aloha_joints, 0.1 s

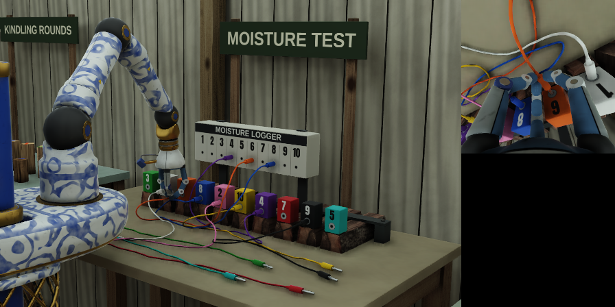R joints -26 43 -14 102 15 32 -26, 535 125 856, 9 0 -100, 87 49 7, 8, tips 0 -10 145, 14 9 146, -9 2 143. Torso joints 564. Base. Camera -921 -1345 1364, 75 64 -18, 65 -76 1
[-0.459, 0.754, -0.247, 1.786, 0.270, 0.551, -0.452, 0.05, 0.000, -0.010, 0.145, 0.014, 0.009, 0.146, -0.009, 0.002, 0.143, 0.564, 0.000, 0.000, 0.000]

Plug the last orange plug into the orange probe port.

[-0.454, 0.772, -0.249, 1.752, 0.267, 0.562, -0.451, 0.00, 0.000, -0.002, 0.141, -0.001, 0.000, 0.138, 0.000, 0.001, 0.139, 0.564, 0.000, 0.000, 0.000]
